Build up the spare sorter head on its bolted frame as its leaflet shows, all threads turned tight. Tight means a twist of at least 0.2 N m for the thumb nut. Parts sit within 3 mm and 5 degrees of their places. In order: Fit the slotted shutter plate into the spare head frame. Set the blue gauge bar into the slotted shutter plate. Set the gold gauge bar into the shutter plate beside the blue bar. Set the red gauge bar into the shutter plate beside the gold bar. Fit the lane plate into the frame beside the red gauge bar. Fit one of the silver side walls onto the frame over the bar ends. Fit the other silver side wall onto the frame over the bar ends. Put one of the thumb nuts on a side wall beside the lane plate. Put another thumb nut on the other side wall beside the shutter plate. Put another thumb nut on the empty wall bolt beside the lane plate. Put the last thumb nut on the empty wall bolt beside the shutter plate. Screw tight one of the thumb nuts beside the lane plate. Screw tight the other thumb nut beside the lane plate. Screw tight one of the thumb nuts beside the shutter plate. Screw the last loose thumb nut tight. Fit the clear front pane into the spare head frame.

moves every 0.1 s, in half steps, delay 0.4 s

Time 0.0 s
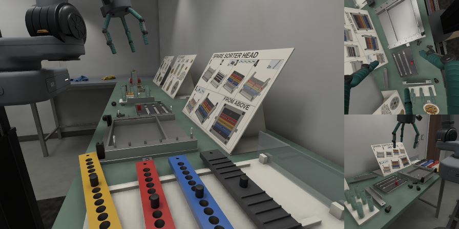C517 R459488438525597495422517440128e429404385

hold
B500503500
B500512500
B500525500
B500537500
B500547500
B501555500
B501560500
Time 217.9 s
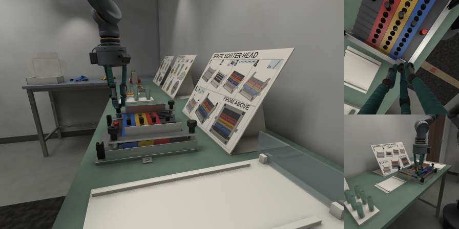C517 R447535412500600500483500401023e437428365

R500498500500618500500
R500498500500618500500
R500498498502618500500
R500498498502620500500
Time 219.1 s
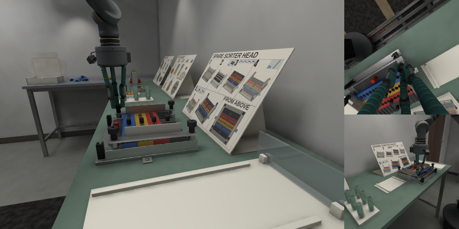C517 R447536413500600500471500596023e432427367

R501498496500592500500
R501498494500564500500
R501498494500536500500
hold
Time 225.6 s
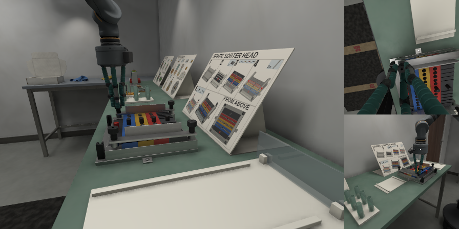C517 R447535413500600500572500569023e429428367

R501500496500526500500
R501500496500546500500
R501500496500534500500
R501500496500514500500
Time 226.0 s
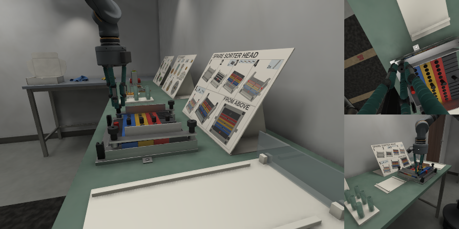C517 R447535413500600500584500555023e429428367

hold
hold
R501500496500526500500
R501500496500546500500
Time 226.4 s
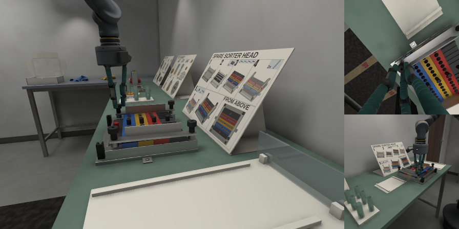C517 R447535413500600500594500535023e428429367

R501500496498536500500
hold
hold
hold
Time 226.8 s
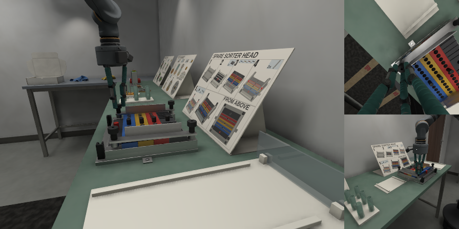C517 R447535413500600500597500523023e428429367

R501500496500526500500
R501500496500546500500
R501500496500534500500
R501500496500514500500
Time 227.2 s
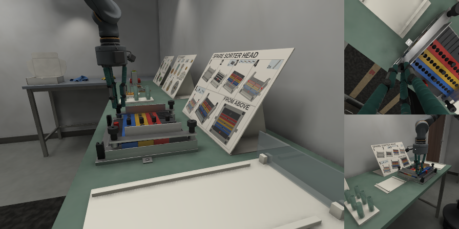C517 R447535413500600500599500512023e427429367

hold
hold
R501500496500518502500
R501500496500532502500
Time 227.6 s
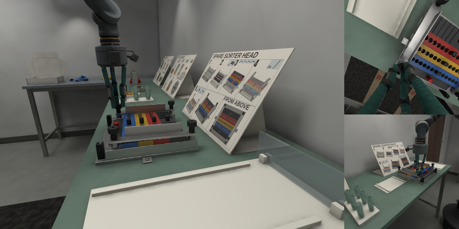C517 R447535413501600500600499491023e427429367

R501500496500524500500
R501500496500510500500
hold
hold
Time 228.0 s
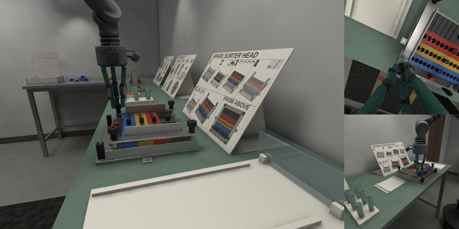C517 R447535413500600500598500482023e427430367

R501500496498518500500
R501500496498534500500
R501500496500526500500
hold
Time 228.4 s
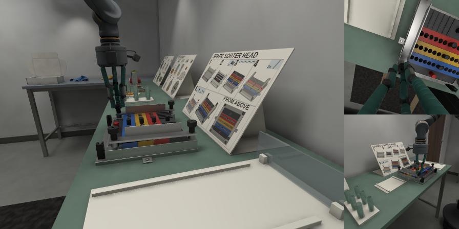C517 R447535413500600500597500475023e427430367

hold
R501500496498502500510
R501500496498500500506
hold
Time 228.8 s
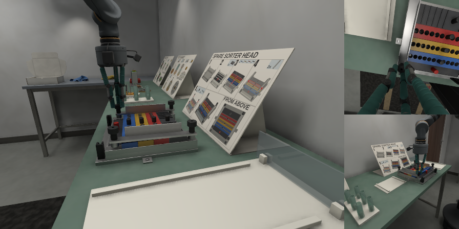C517 R447535413500600500592500460023e426430367

hold
hold
hold
R500480498500486500505
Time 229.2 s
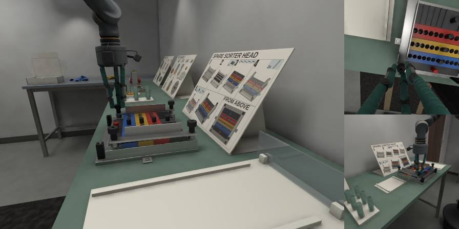C517 R447535413501600500591499459028e426430367

R501464496500466500500
R501470494500442500500
R503488495500424500500
R503496495500416500500
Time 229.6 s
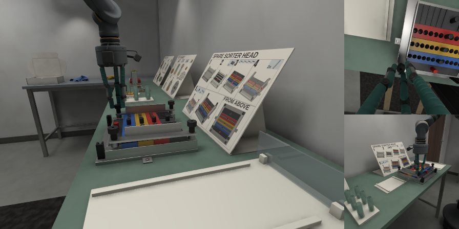C517 R447535412500600499592499461029e426430367

R503498495498414500500
R501496494498414500500
R502496492500414502500
R504496493500414502500
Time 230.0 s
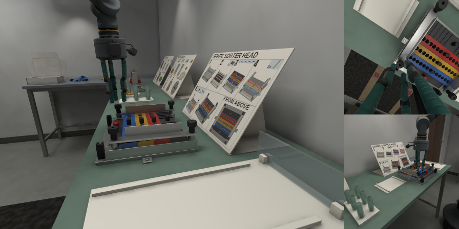C517 R448530411501600500600499499034e427426365

R505498495500414500500
R503498495500414500500
R502496492498414500500
R504496493498416500500
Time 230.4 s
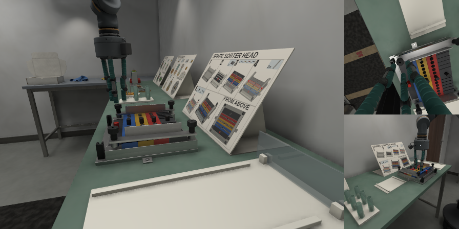C517 R448529410500600500575500566034e428424363

R503496495500414500500
R503496495500414500500
R504496493500414500500
R503498495500414500500
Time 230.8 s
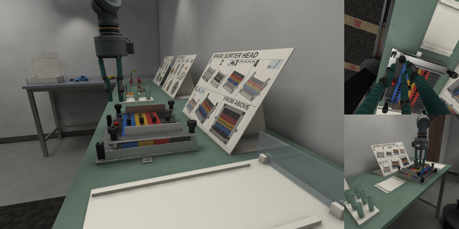C517 R449528408500600500520500598034e430423362

R503498495500414500500
R502496492498416500500
R502496492498416500500
R501498494500414500500
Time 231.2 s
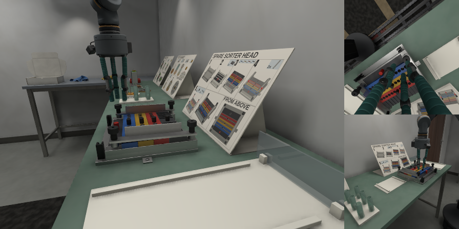C517 R450527407500600500456500590034e432421361

R503498495500414500500
R506496493498414500500
R503496495498414500500
R503496495500414500500
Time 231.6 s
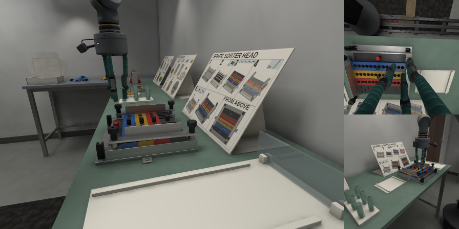C517 R450527406501600500411500546034e434420359

R504496493500416500500
R504496493498414500500
R502498492498414500500
R501498494498414500500
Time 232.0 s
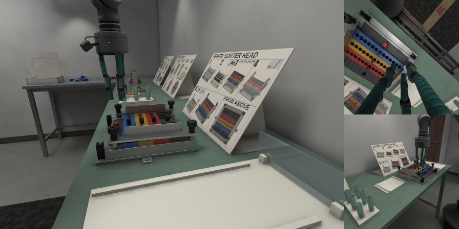C517 R451526404500600500401500490034e436419357

R503496495500414500500
R503496495500414500500
R504498493498416500500
R504498493498414500500
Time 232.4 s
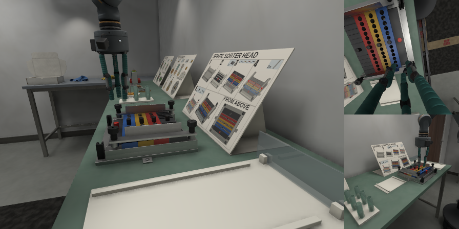C517 R452525403500600500433500426034e438419356

R503496495500418500500
R503496495500432500500
R501498496500450500500
R500500498500472500500
